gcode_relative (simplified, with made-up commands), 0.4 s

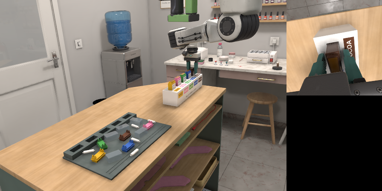R 842 -365 113, 0 0 -100, -95 -32 0, 38. Base. Camera -157 830 531, 74 -58 -35, -63 -77 -6

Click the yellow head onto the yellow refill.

G91 G1 X-1.9 Y4.4 Z37.8
